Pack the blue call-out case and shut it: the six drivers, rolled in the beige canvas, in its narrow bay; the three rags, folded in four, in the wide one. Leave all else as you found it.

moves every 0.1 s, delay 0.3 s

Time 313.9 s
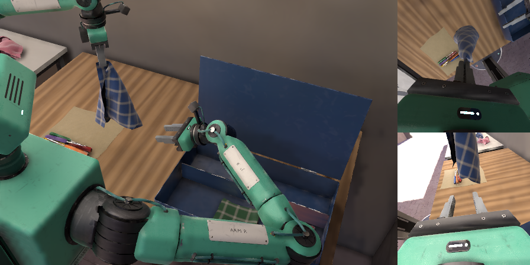C544 R471711470417537541544500590044e556700364 L429661493500600500535500407003e337620498

L499499500500484500500
L499499500500483500500
L499498499500483500500
L499498499500484499500e499494496
L498499499500484499500
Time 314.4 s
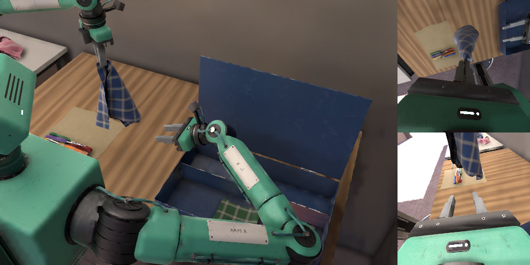C544 R471711470417537541544500590044e556700364 L429661493500600500562500422003e336617496

L498498499500484500500
L499498499500484500500
L499499500500483500500
L499499499500484500500
L499498499500484500500
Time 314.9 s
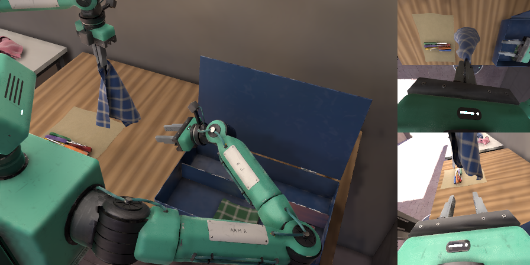C544 R471711470417537541544500590044e556700364 L429661493500600500583500445003e336614494

L498498499500484500500e501494496
L498499499500483500500
L499498499500483500500
L499498499500484500500
L499499499500484500500
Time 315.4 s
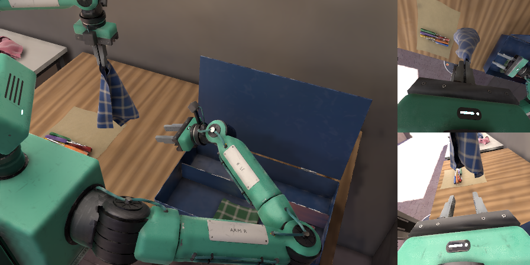C544 R471711470417537541544500590044e556700364 L429661493500600500596500473003e336611492

L499499499500484500500
L499498500500484500500e501495495
L499498500500484500500
L499498499500484500500
L499498499500483500500
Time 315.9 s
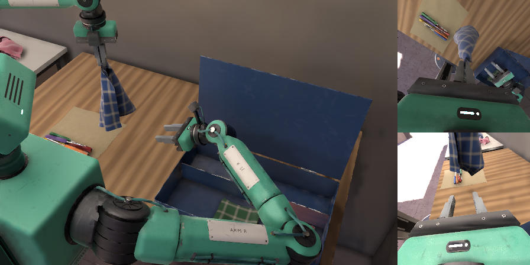C544 R471711470417537541544500590044e556700364 L429661493500600500600500504003e336609490

L498499499500484500500
L498499499500486499500
L499498499500488499500
L499498499500491500500e502495497
L499498499500494500500
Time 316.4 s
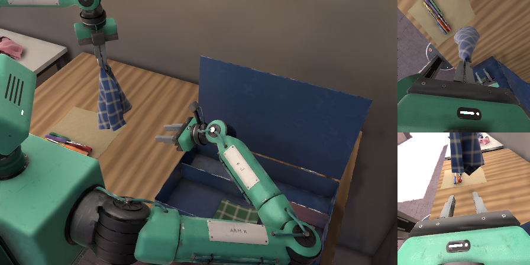C544 R471711470417537541544500590044e556700364 L429661493499600500594501535003e336606487

L499499499500497500500
hold
L498499500
hold
hold
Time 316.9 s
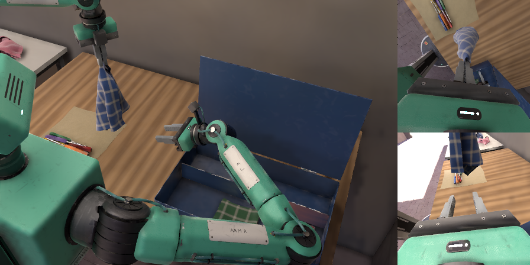C544 R471711470417537541544500590044e556700364 L429661493500600500587500549003e336604485

L499498499
hold
hold
hold
hold
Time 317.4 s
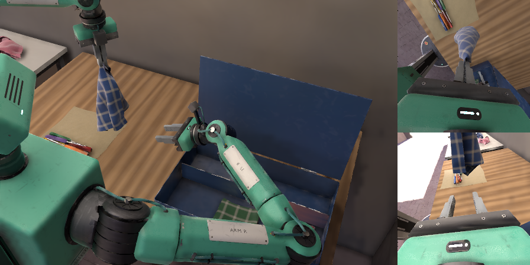C544 R471711470417537541544500590044e556700364 L429661493500600500587500549003e336604485

hold
hold
hold
hold
hold
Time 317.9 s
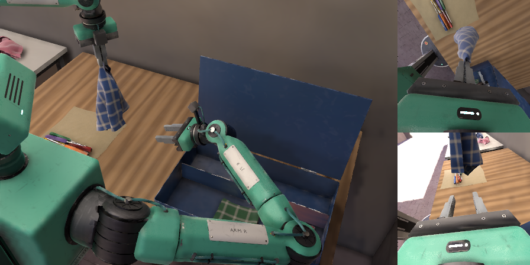C544 R471711470417537541544500590044e556700364 L429661493500600500587500549003e336604485

hold
hold
R498498499
R497498500500499500500 L499498499500501500500
R496498500 L499498499500503500500
R494498501500498500500 L498499500501506500500
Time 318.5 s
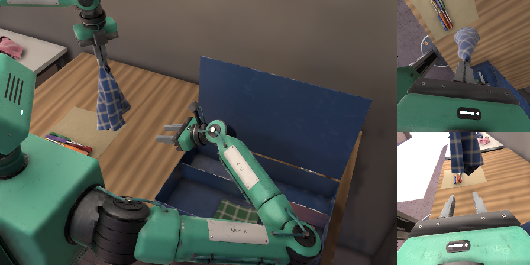C544 R471711470417537541544500590044e556700364 L429661493500600500587500549003e336604485

R492498501500498501500 L498499500501508500500
R490497502500498501500 L498499499500510500500
R489497502500497500497 L499498499500512500500
R489497502500496500500 L499498499500512500500
R489497502501497501500 L499499499500512500500
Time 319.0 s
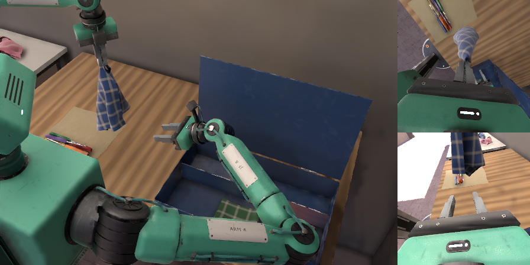C544 R469711471415537538541500591044e555701367 L429661493500600500591500541003e336604486

R489497502501497501500 L498499499500512500500
R489497502500497501500 L498498499500512499500
R489497502500497501500 L499498499500513499500e501504503
R489497502500497500497 L499499500500513500500
R489497502501497500500 L499499499500512500500
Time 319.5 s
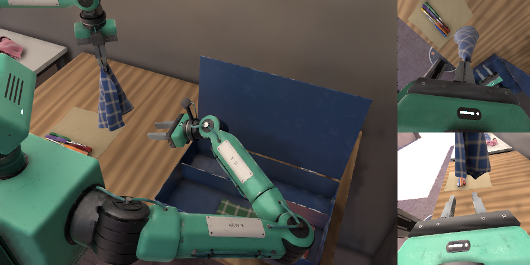C544 R464710472413535534536500593041e554703372 L429661493499600500598501520003e336607488

R489497502501497501500 L499499499500512500500
R489497502500497501500 L499498499501512500500
R489497502500497501500 L499498499501512500500
R490498502500497500500 L499499499500512500500
R489498502500496500500 L499499499500512500500
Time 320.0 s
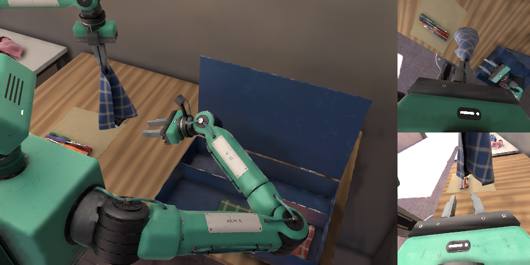C544 R458710474410534529530500595038e552705378 L429661493500600500600500496003e335609490

R489497503500497501497 L499498500500512500500
R489497502501497501500 L499498499500513500500e501503503
R490497502501497501500 L499498499500513500500
R490497502500497501500 L499498499500512500500
R491497502500497500500 L499499499500510500500
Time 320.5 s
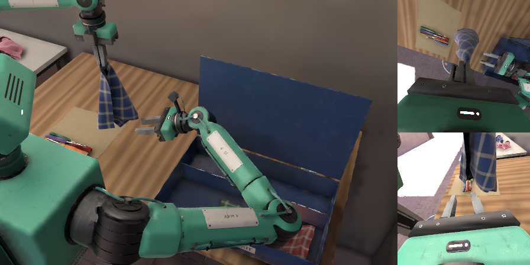C544 R453709476408533523524501597035e549707385 L429661493500600500596500473003e336612492

R492497501500498500500 L499499499500509500500
R493497500500498500500 L499499499500507499500
R495498500 L499498499500504499500
L499498499501502500500
hold
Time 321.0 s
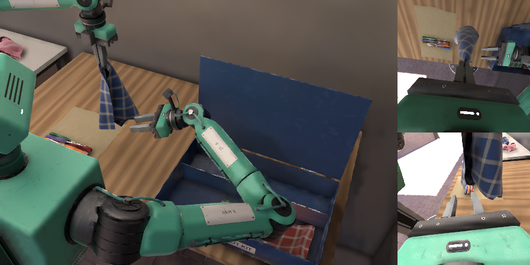C544 R448708477407531518519500598035e547708390 L429661493500600500588500453003e336613493

hold
hold
hold
hold
hold
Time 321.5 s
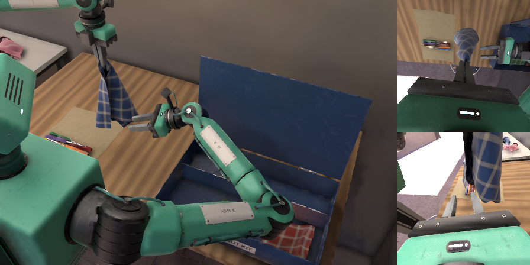C544 R447708478407531517518500598035e546708391 L429661493500600501586500450003e336614494

hold
hold
hold
hold
hold
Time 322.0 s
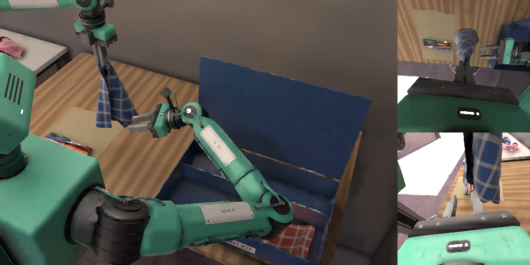C544 R447708478407531517518500598035e546708391 L429661493500600501586500450003e336614493

hold
hold
hold
hold
hold
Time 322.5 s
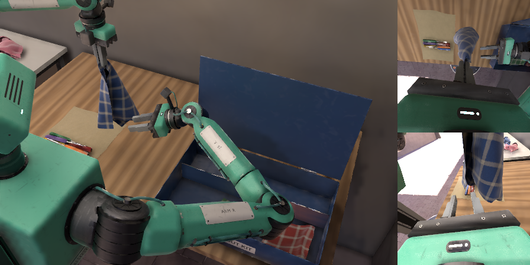C544 R447708478407531517518500598035e546708391 L429661493500600501586500450003e336614493

hold
hold
hold
hold
hold
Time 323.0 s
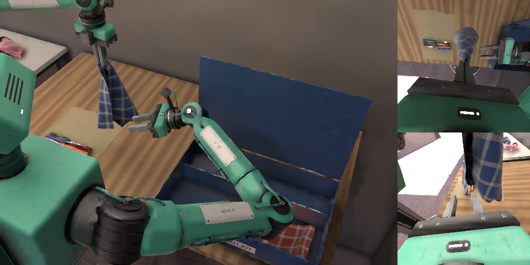C544 R447708478407531517518500598035e546708391 L429661493500600501586500450003e336614493

hold
hold
hold
hold
hold
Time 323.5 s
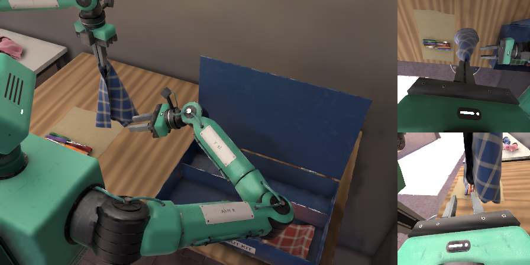C544 R447708478407531517518500598035e546708391 L429661493500600501586500450003e336614493

hold
hold
hold
hold
hold
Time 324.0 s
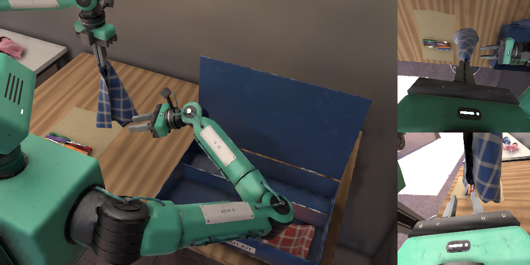C544 R447708478407531517518500598035e546708391 L429661493500600501586500450003e336614493

hold
hold
hold
hold
R493500501
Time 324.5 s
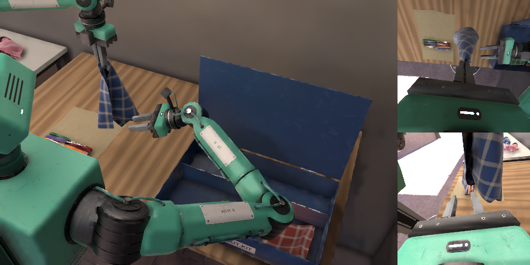C544 R447708478407531517518500598035e546708391 L429661493500600501586500450003e336614493

R487501502e496502508
R480503503e493503513
R475504504e491505515
R473504505e489506517
R473504505e489505517
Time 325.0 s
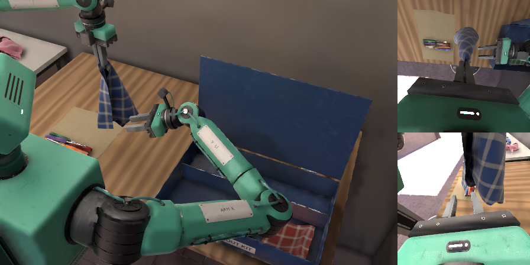C544 R443709479407531517518500598035e546708393 L429661493500600501586500450003e336614493

R473503504e489504517
R474501503e489504517
R479500503e490503514
R484500502e492503510
R492499500501500501500e495502505
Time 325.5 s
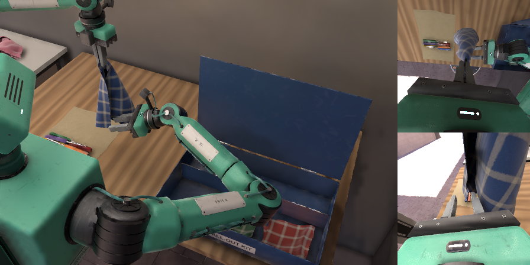C544 R429712482407531517518501598035e540710403 L429661493500600501586500450003e336614493

Re499501501
R500499499500500500500
hold
hold
hold
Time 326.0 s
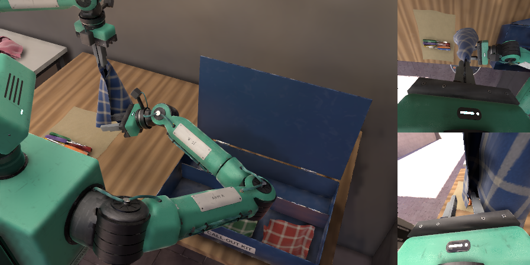C544 R424712483406531517518500598035e538710407 L429661493500600501586500450003e336614493

R500498499500500500465
hold
hold
hold
hold
hold
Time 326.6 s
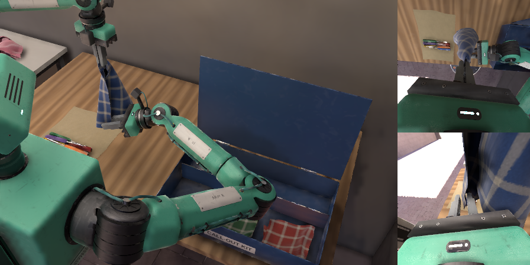C544 R424712483406531517518500598006e538710407 L429661493500600501586500450003e336614493

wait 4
R503498497500501498500 L499498498500499500500
R506498495499501496500 L498498498500497500500
R510498494499501495500 L498498498500496500500
R513497492498501494500 L497497497500494500500
R516496490497501491500 L497497496500493500500
R518495488497502490500 L496497495500492500500
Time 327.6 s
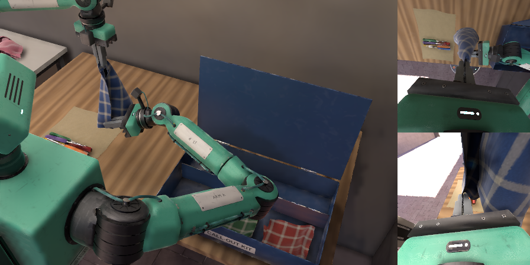C544 R425712482407534517519501598002e539708407 L429661493500600500587500451003e335614493

R519494488497502489500 L496498495500491500500e497496497
R518494488497502489500 L495498495500491500500e497496496
R517493487497502489500 L495498494500491500500e497497497
R517493487496502490500 L495499494500491500500
R517491487496502490500 L495499494500491500500
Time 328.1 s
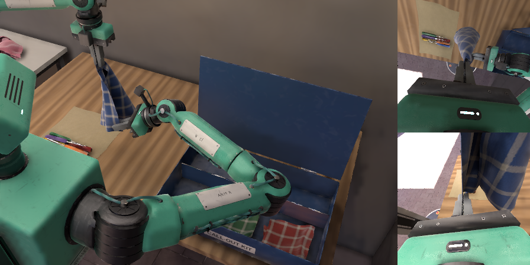C544 R434711477415549518522502598002e546697402 L427661492500600500593500464003e334612492

R517490487497502489500 L494499493500491500500
R517488486497502489500 L494499492500491500500
R516487486497502489500 L493499492500490500500
R515487486497502489500 L493500492500490500500
R515487486496502489500 L493501491500491500500
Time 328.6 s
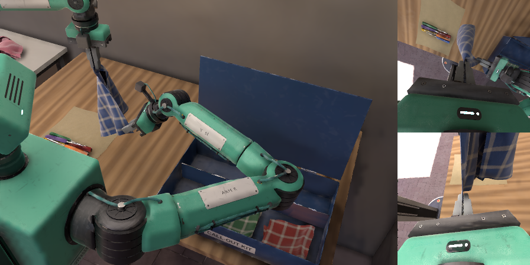C544 R444707470426566517526504596002e551684398 L424661489500600501598500480003e331610490

R513487486496502489500 L493501491500491500500
R511487485497502489500 L493501490500491500500
R510487485497502490500 L492502490500491500500
R510487485496502490500 L492503490500491500500e494497496
R509486485496502489500 L492504489500491500500e494496495
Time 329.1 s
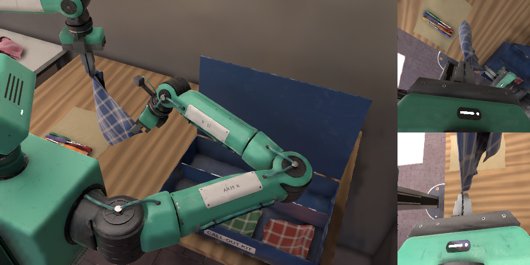C544 R452700463442580515531505595002e553672395 L421662485500600501600500498003e328609488

R508486485497502489500 L491506488500491500500
R508487485497501489500 L490508488500491500500
R507488484496501489500 L491510487500491500500
R505489484496502489500 L490510487500491501500
R503489484497502489500 L489511486500491501500
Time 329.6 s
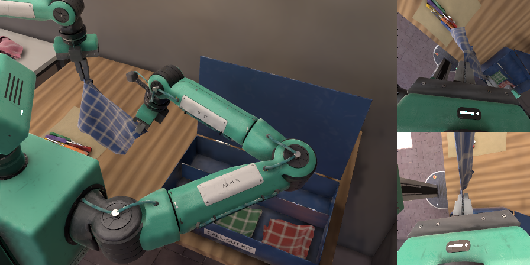C544 R457693455459590512536504593002e552662395 L417665479500600500599499516003e324607485

R501489483497502490500 L489512484500491501500
R498490482497502490500 L488513483500492501500
R497492481497502490500e491479508 L488515482500492501500e495497496
R496492481496502490500 L487517481500492501500
R496494480496502490500 L487517479501492501500
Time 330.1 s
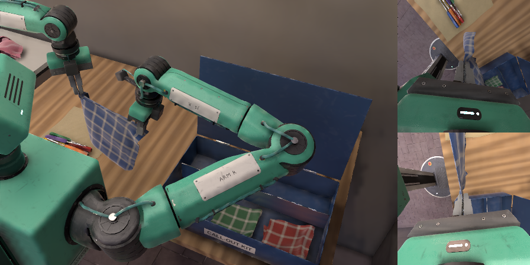C544 R459687447478597507539503592002e550651397 L413672472501600500595499532003e321606484

R495496480497501490500 L488517480501492501500
R495499482498501493500 L489515483500494501500
R496503484 L491512486500497501500
R497505487499500498500 L493509489
R498503490499500499500 L495506491500499501500
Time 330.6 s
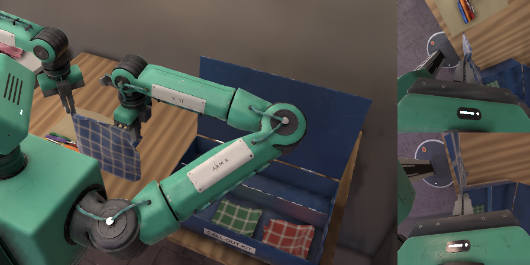C544 R457684437496600501543501590002e544640402 L407682461501600500589499546004e318605481

R498501494 L497503495
hold
hold
hold
hold
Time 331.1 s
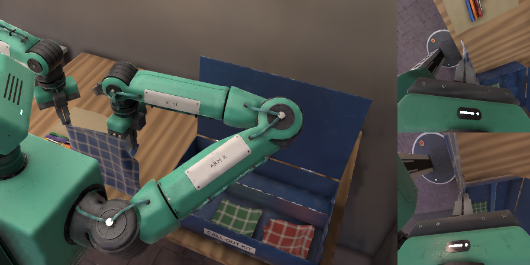C544 R456686432500600500543500590002e543638403 L404686456500600500587500550003e318604481

hold
hold
hold
hold
hold
